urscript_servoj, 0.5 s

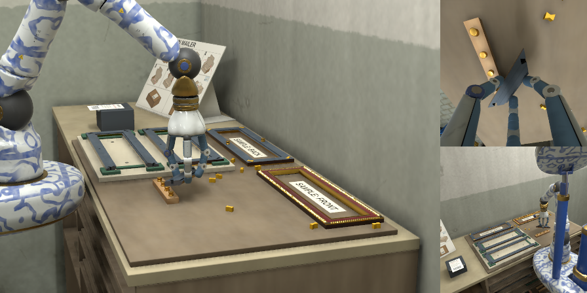R joints 39 22 18 111 -10 47 28, 446 -177 76, 1 -1 -100, 72 -69 2, 40, tips 0 -28 153, 24 14 152, -24 14 152. Torso joints 518. Base. Camera 27 -1766 554, 29 92 -25, 95 -30 0
servoj([0.6837, 0.3912, 0.3105, 1.9328, -0.1718, 0.8281, 0.4818])
rq_move(184)
set_thumb([0.000, -0.028, 0.153])
set_index([0.024, 0.014, 0.152])
set_middle([-0.024, 0.014, 0.152])
set_torso([0.518])
set_base([0.000, 0.000, 0.0000])

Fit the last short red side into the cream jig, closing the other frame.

servoj([0.7366, 0.2484, 0.5592, 2.1811, -0.1970, 0.7490, -0.2990])
rq_move(211)
set_thumb([0.000, -0.019, 0.150])
set_index([0.021, 0.008, 0.150])
set_middle([-0.022, 0.008, 0.151])
set_base([0.000, 0.000, 0.0002])
